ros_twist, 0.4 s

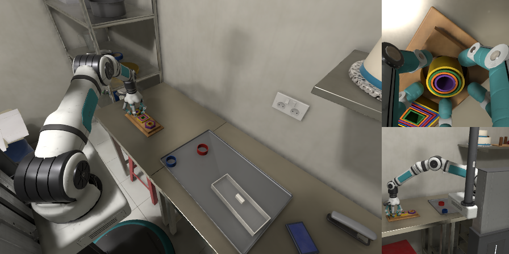R 496 543 839, 0 0 -100, 96 -27 -1, 60, tips 0 -38 147, 36 -12 146, 22 30 146, -22 31 146, -35 -11 146. Base. Camera 140 -377 1595, 49 54 -69, 76 -65 3

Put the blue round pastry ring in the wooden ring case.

twist: {linear: {x: -0.002, y: -0.024, z: 0.113}, angular: {x: 0.00, y: 0.00, z: 0.00}}
gripper: {position: 0.060}
thumb: {thumb_x: 0.000, thumb_y: 0.000, thumb_z: 0.000}
index: {index_x: 0.000, index_y: 0.000, index_z: 0.000}
middle: {middle_x: 0.000, middle_y: 0.000, middle_z: 0.000}
ring: {ring_x: 0.000, ring_y: 0.000, ring_z: 0.000}
little: {little_x: 0.000, little_y: 0.000, little_z: 0.000}
cmd_vel: {linear: {x: 0.000, y: 0.000}, angular: {z: 0.000}}
